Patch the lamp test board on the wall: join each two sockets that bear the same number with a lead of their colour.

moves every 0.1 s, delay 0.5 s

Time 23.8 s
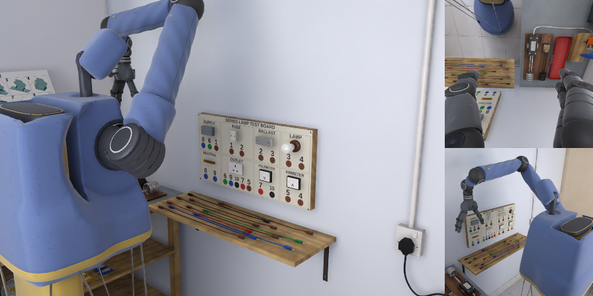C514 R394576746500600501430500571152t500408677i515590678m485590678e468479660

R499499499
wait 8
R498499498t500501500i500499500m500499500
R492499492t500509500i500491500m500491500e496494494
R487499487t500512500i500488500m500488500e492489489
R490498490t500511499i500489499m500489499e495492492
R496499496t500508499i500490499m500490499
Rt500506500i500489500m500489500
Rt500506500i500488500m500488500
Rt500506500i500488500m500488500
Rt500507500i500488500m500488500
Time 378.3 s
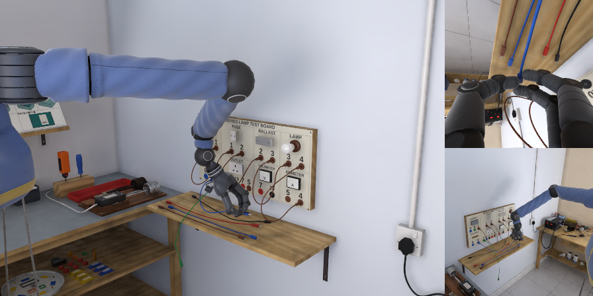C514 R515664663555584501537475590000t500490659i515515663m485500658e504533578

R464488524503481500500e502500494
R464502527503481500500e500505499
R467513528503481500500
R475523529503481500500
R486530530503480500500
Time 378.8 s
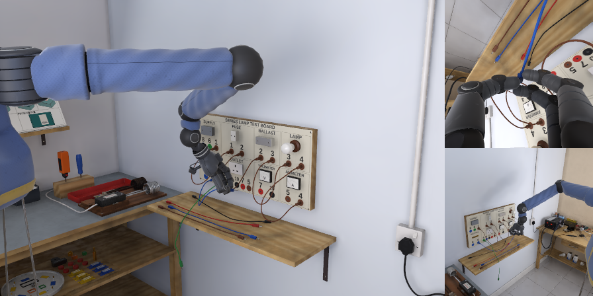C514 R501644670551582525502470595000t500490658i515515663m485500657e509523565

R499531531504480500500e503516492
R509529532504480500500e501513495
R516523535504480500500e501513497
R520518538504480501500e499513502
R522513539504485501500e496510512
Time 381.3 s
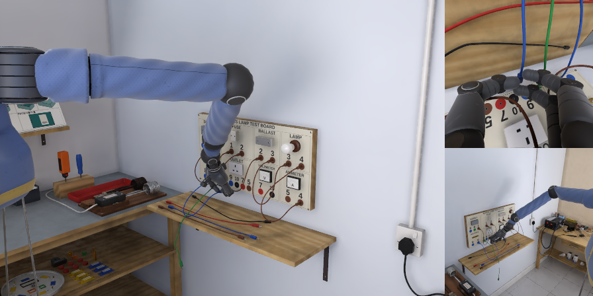C514 R497665724517576563434461565000t500490659i515515663m485500658e503536581

R503497502
R502497502t500509494m500496498
R501498502t500511493i500485492m500495497
Rt500513492i500483491m500494496
Rt500514490i500482489m500493495
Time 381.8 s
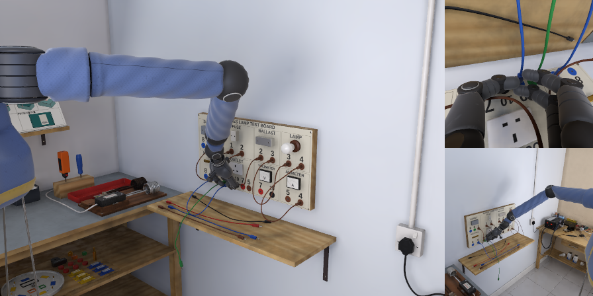C514 R502662734519575564428467561000t500490659i515515663m485500658e500535588

R500497500t500516489i500480488m500491494
Rt500519487i500478487m500489493
R502497502t500519486i500477486
R504497504t500520485i500476485m500489492
R506497505
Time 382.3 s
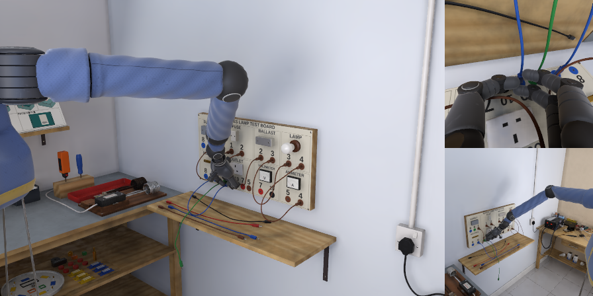C514 R503662735519575564428467561000t500490659i515515663m485500658e500535588

R507497506
R506497506
R506497505
R507497505
hold
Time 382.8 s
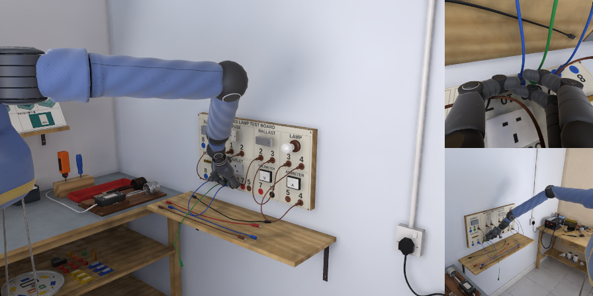C514 R504661736519575564428467561000t500491658i515516663m485499657e499535589

hold
hold
R503497502t500516488i500478486m500492494
R499497499501502500500t500506495i500487492m500502499
R498499498504506503500t500494500i500498496m500515503
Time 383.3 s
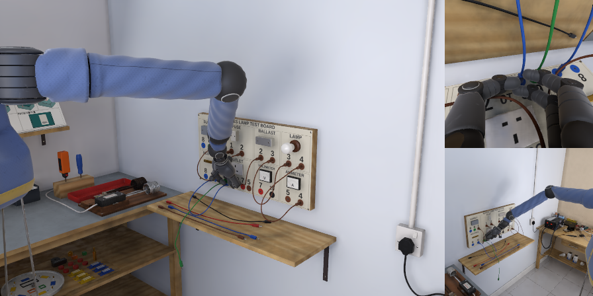C514 R504661736518575564427467560000t500491658i515516663m485499657e499536589

R498500497508512505500t500489502i500502497m500516503e502513493
R497501496510514506500t500488502i500503497m500515503
R497501497510514507500t500493501
R497502497510514507500t500498500i500501500
R497501499510514507500t500501500e499517496
R498501500510514507500t500501500
R498502500510514506500
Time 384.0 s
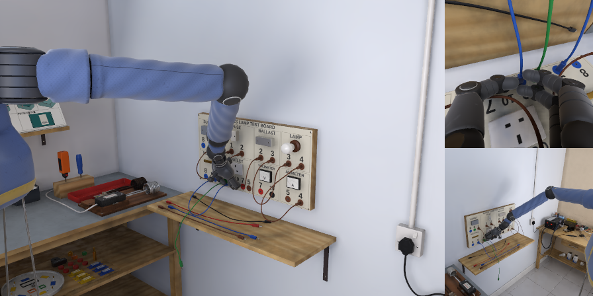C514 R504662736522572566435460564004t500486658i515516661m485510659e500538587

R498502499510514506500
R499501500510513506500e496516502
R499500500506508504500
hold
hold
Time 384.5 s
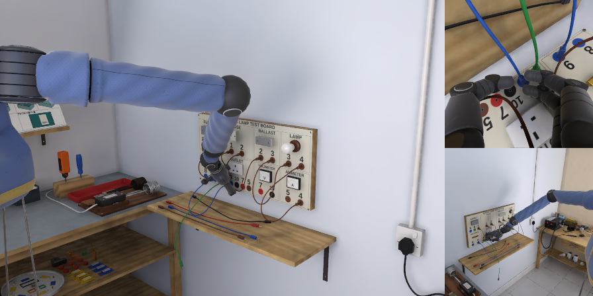C514 R504663736531563572460440569015t500480659i515518660m485518660e501546583

Rm500500501
Rt500504500i500496501
R502498499t500505500i500495500
R502498499501500500500t500505500i500495500
Rt500504500i500494500
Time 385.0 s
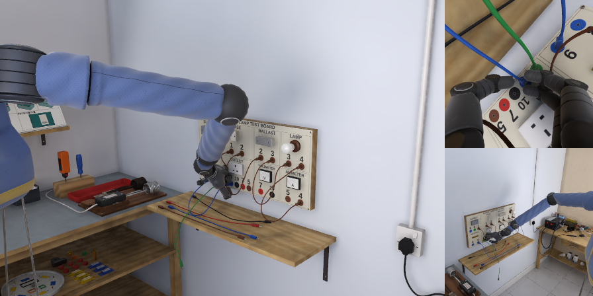C514 R503665736539556573478429567015t500480659i515518660m485518660e500552582

Rt500503500
Rt500504500i500494499
Rt500504500i500494499m500501500
Rt500499500i500493499
hold
Rt500503498i500496497m500497499
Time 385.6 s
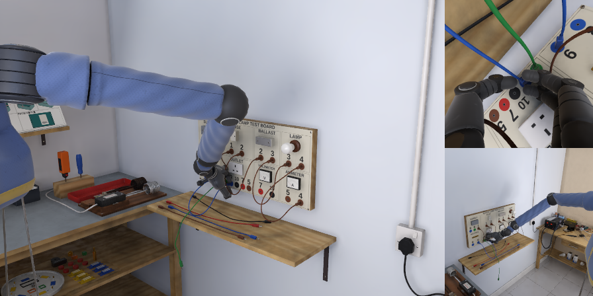C514 R503664736539556573477428566007t500486659i515513661m485518660e500552582

R503499499t500504498i500496497
R505499501
R506498503i500497498
R508497504
R510497506
R512496508
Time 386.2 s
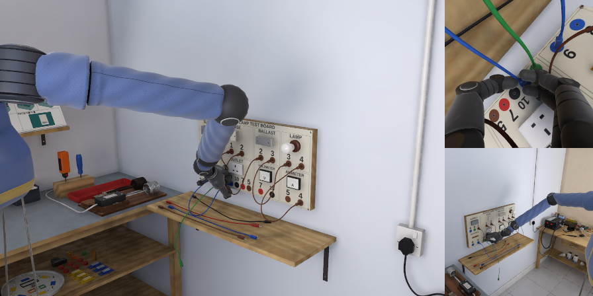C514 R503664736539556574478428566004t500487659i515510661m485517660e500552582

R514496509
hold
R515496508
hold
hold
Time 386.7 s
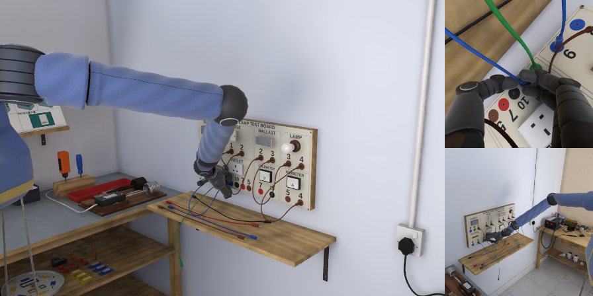C514 R503664736539555574477428566003t500488658i515510660m485516659e500553582

R508497503t500503499i500499500m500500501
R502498499t500499500i500503500m500501501
R501498498t500495501i500507501m500502502
R501498497t500493501i500508501
R502498498i500507501m500501502
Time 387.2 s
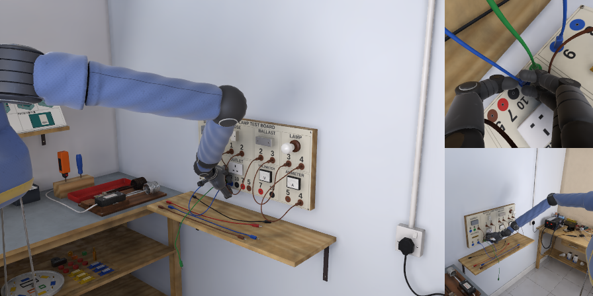C514 R504664736539554575475428565002t500487658i515509659m485515658e499553583

R502498500i500505500
Ri500503500e499497504
Ri500501500
Ri500499500
hold
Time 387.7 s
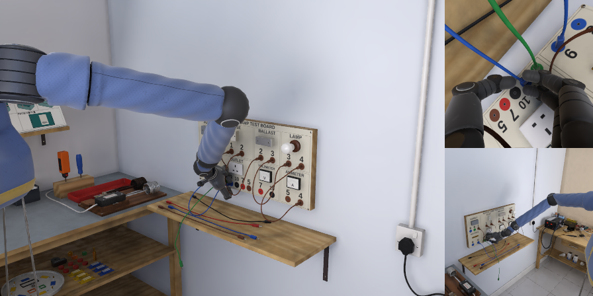C514 R504665735539555574477428566012t500482659i515516660m485518660e500553582

Rt500504500i500496500
R501498500498500501500t500505500i500495500
R500498501i500495500
R500498501498501502500t500504500i500501500
Rt500503500i500501500m500501500
R500499501499500501500t500503500
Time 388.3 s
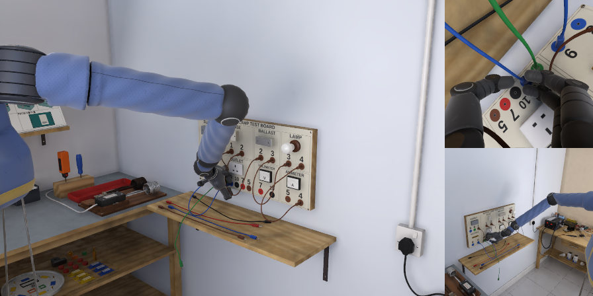C514 R504665735539555574477428566015t500481659i515518660m485518660e500552582

Rt500503500
Rt500504500
hold
Rt500503500
R501498501t500501498i500497498m500498499
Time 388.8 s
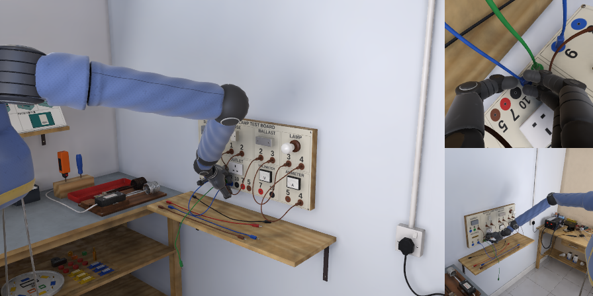C514 R503665735539557573478429567007t500487659i515516660m485517660e500552582

R502497503t500501498
R504497505i500497499m500498500
R506496506
R508495507
R510495509t500502499i500497499m500502501
R512494510t500503499
R513495509
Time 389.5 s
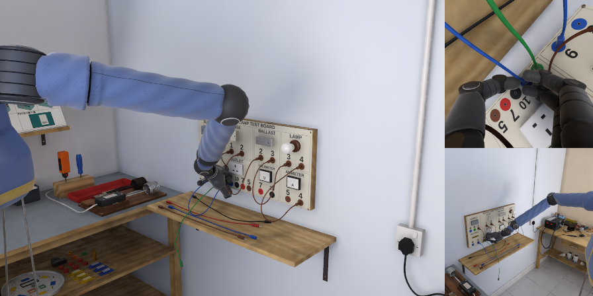C514 R504665736539557573478429567002t500491658i515515659m485515658e500552582

hold
Rt500505499i500497499m500503502
hold
hold
R507496504i500496499m500502502
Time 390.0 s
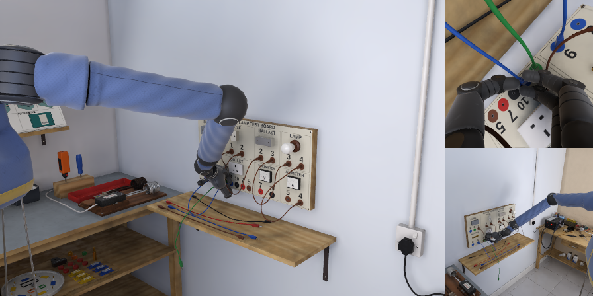C514 R504664736539556573477429566000t500490657i515514659m485511656e499553583

R502497500t500499500i500498500m500504503
R500496499t500493501i500501500m500505503
R500493498t500491502i500501501m500505503
R500489495i500502501m500505503
R499483491m500506503e504491495
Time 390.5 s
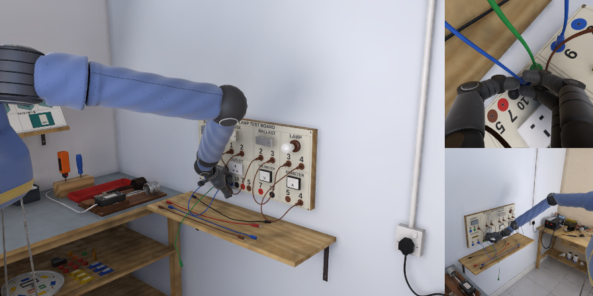C514 R504664737539555574476429566000t500490657i515515659m485511656e499553583

R498478487m500506503
R495475483m500506502
R482481474m500502500
R470487466m500499499e508495478
R465490462e508494477
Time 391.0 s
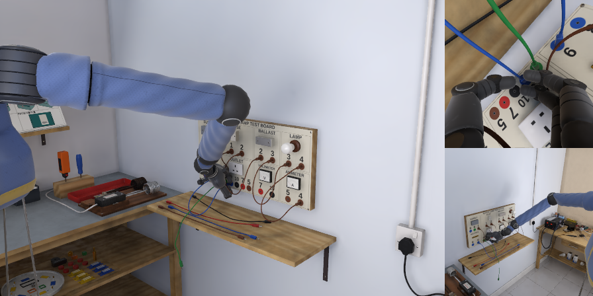C514 R504663735539557573478429567010t500482658i515517661m485513659e501552581

R464491461i500499500e507495478
R464491461e506498478
R467491464e505497481
R479494477e503500487
R492497492e501501495
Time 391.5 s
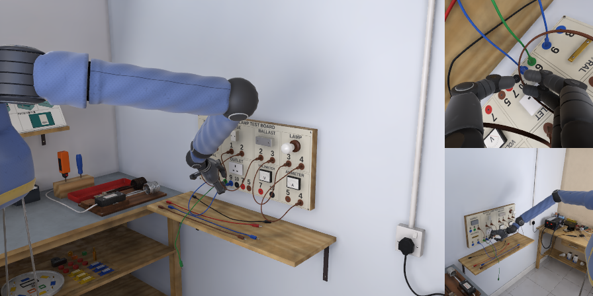C514 R495654721538557572479429567014t500482659i515518660m485518660e506546570

hold
hold
hold
hold
hold
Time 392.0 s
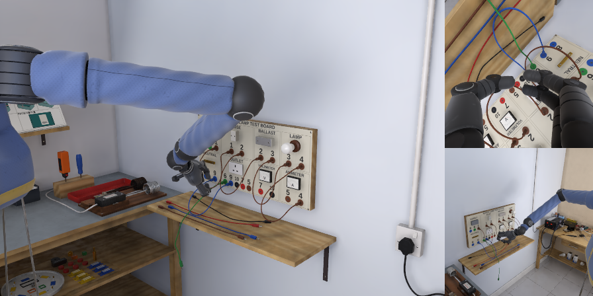C514 R481651704538557572479429567013t500482659i515517660m485517660e509544559

hold
hold
hold
hold
hold
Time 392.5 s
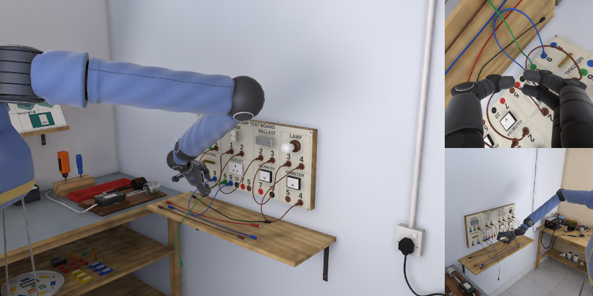C514 R481651704538558572479429567013t500482659i515517660m485517660e509544559

hold
hold
hold
hold
hold
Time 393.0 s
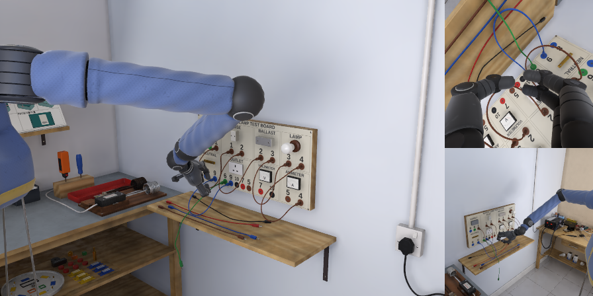C514 R481651704538558572479429567013t500482659i515517660m485517660e509544559

hold
R498498500e500509495
Re499517491
Re499517490
Re499516490
Re499515490
Re499514490
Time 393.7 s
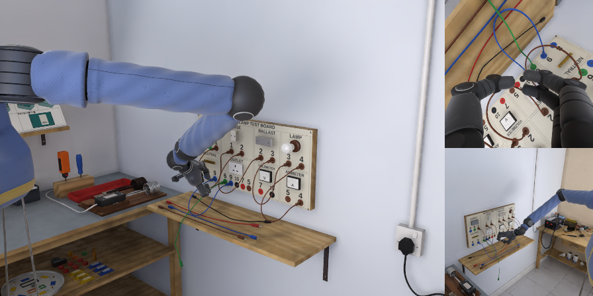C514 R481651704538558572479429567013t500482659i515517660m485517660e509544559

Re498516491
Re498515492
R499498499e498514491
Re498514491
Re498515490
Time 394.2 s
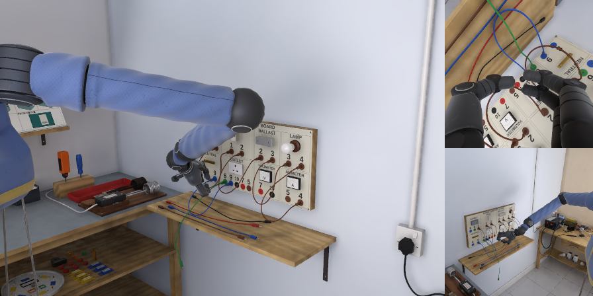C514 R480651704538558572479429568013t500482659i515517660m485517660e509552554

Re497516491
Re497515492
R498498500e497515492
Re496515492
R499498500501500499500e496515492
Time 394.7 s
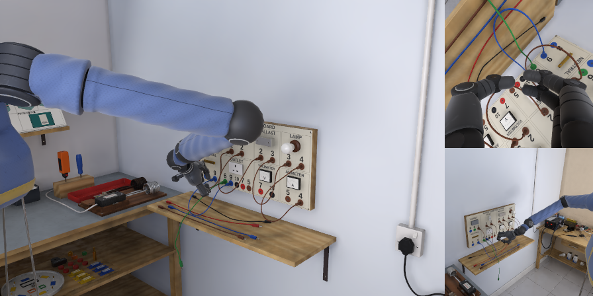C514 R481651704538558572479429568013t500482659i515517660m485517660e508560549

Re496515492
Re496515492
Re495515492
Re495515492
Re494516492
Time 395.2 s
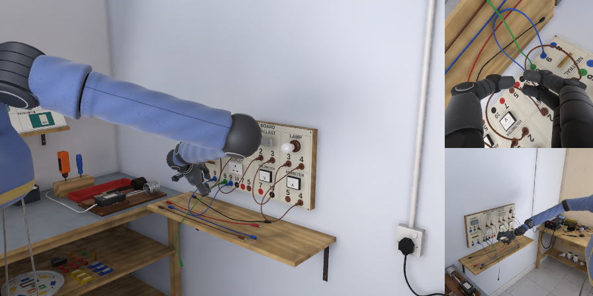C514 R480651704538558572479429568013t500482659i515517660m485517660e506568545

Re494516493
R498498500e494516493
Re493517493
Re493517493
R499498499e493517492
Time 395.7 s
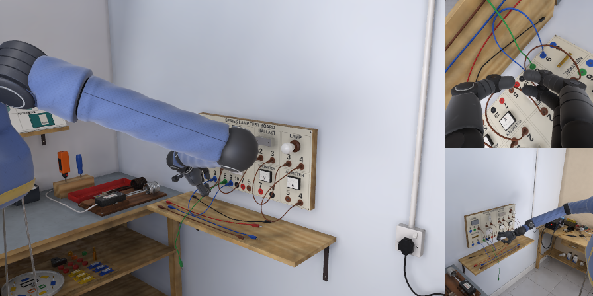C514 R481651704538557572479429567013t500482659i515517660m485517660e503576541

Re492518493
Re491518493
Re490518493
Re490518493
R498498500e489519494
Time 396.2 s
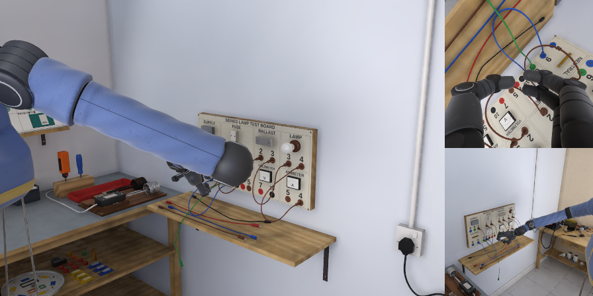C514 R481651704538557572479429567013t500482659i515517660m485517660e500585537

Re489520494
R499498500500499499500e488520494
Re487520494
Re486520495
Re485521496
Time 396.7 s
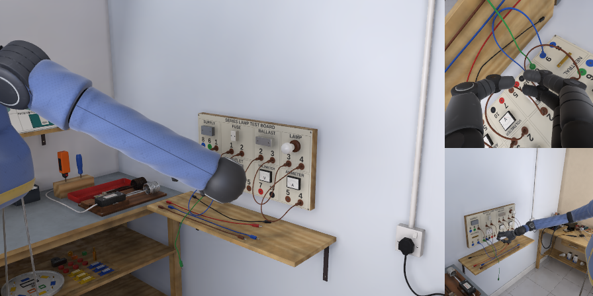C514 R481651704538557572479429567013t500482659i515517660m485517660e495595533

Re485521496
Re484521496
Re483521497
Re482521497
Re481522498
